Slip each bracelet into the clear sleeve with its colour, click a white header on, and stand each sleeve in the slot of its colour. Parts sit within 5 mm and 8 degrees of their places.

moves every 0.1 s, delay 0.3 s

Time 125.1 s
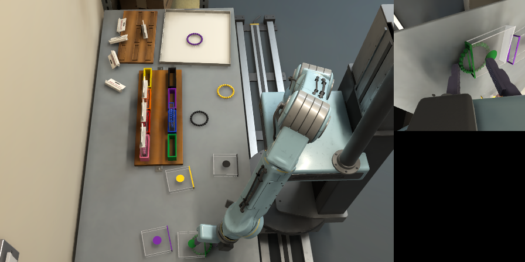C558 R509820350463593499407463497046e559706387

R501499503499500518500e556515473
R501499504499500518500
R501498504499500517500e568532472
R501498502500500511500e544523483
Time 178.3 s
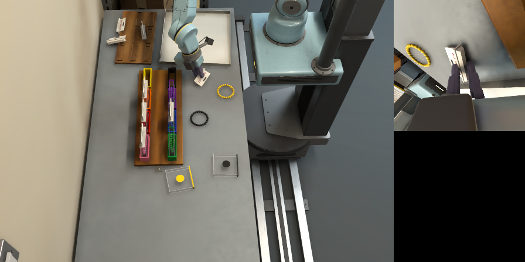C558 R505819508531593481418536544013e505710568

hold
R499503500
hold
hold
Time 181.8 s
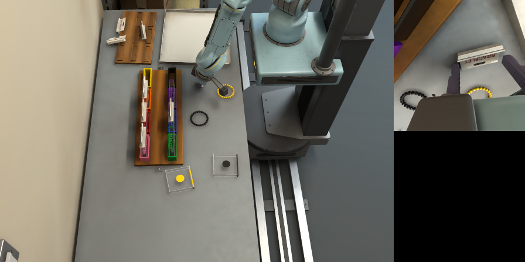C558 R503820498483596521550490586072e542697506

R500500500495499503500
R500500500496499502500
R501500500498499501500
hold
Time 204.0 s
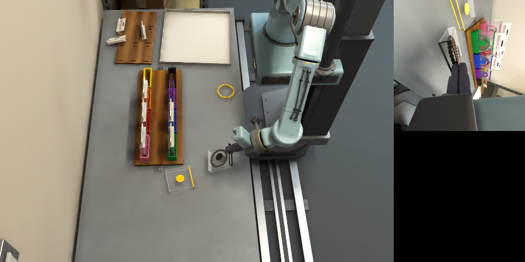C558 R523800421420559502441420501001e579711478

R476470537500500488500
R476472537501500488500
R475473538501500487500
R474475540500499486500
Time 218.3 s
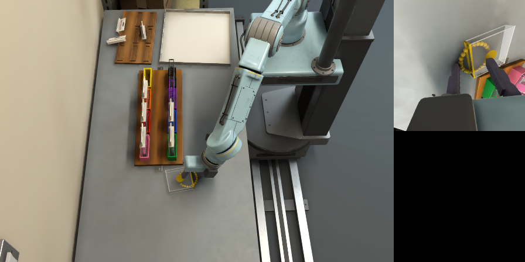C558 R498821405463593493409462483046e547735474

R500499504496500521500
R500498505495500524472
R500498505495500524500
R501498504496500521500
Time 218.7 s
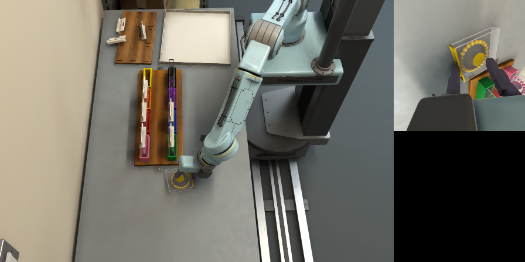C558 R495820406449585491416448484046e556733471

R500498503497500517500
R500498502498500512500
R500499501499500506500
R500500500499500502500
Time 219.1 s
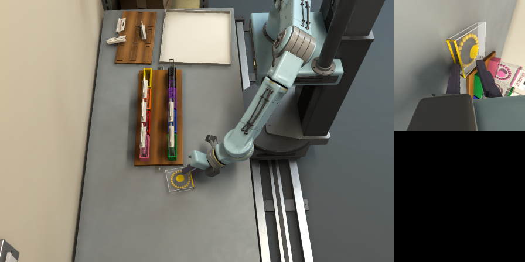C558 R495820408424564486437423488018e578738464

hold
hold
R498500500
R496500500
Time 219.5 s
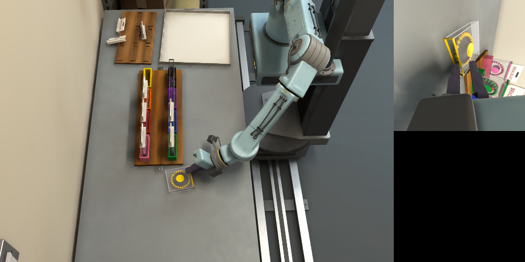C558 R495819408419557485444418489018e582741463

R496500499
R497501499
hold
hold
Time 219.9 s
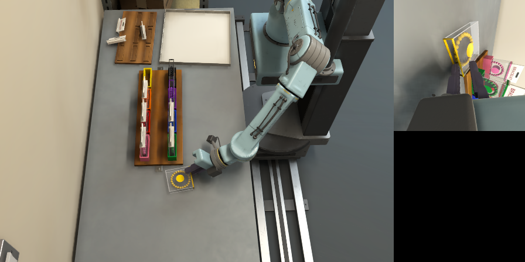C558 R494819408419557485444418489018e581741463

R500501500500500500482
hold
hold
hold
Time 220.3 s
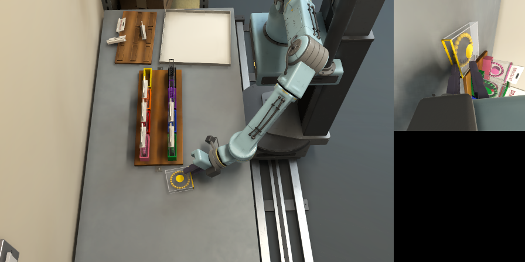C558 R493819408419557485444418490018e581742463

hold
hold
hold
hold
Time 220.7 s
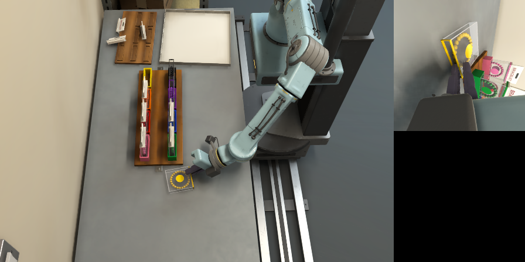C558 R493819408419557485444418490006e581742463

R498497499
R496492499
R494489499
R494490499
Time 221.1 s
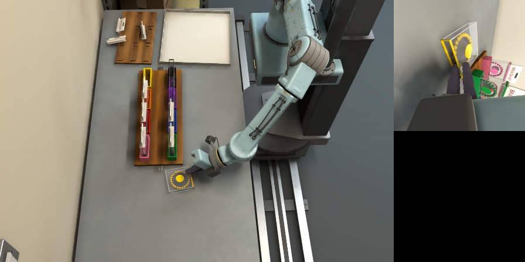C558 R493819408419556485445417490006e581742463

R493490499
R492490499
R492491499
R492491499
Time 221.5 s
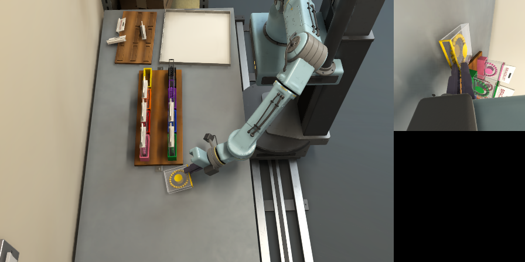C558 R491814407419557485444418489003e578738464

R493492499
R494493499
hold
hold
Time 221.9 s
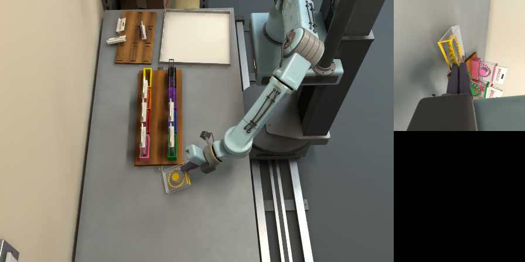C558 R488810407419557485444418489001e575736465

hold
R498491500
R496480500
R496468502500501499500
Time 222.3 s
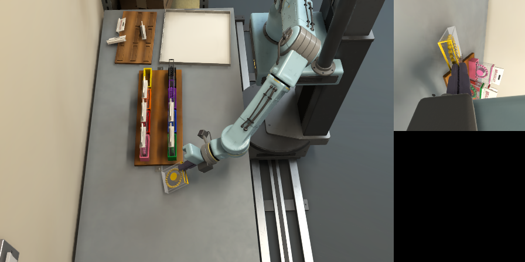C558 R487808407419557485444418489001e574735466

R496461505500501498500
R495454511500500497500
R492452519501500495500
R489453526501501492500
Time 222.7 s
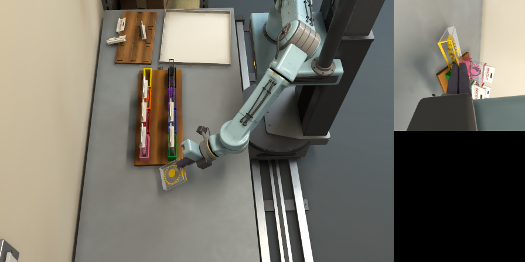C558 R485798407420558486443419490001e572726470

R487458531501501490500
R485462536501501489500
R484466540501502488500
R483471544501502487500
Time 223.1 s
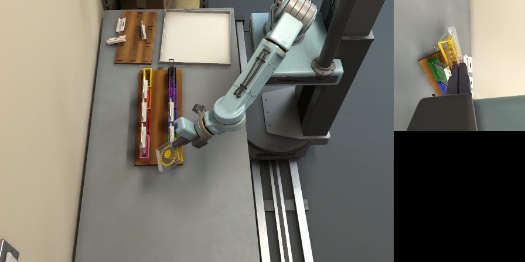C558 R482778416425565487436424490001e565708483

R482475546501502487500
R481480547501502486500
R480483548501502485500
R480488550501502485500
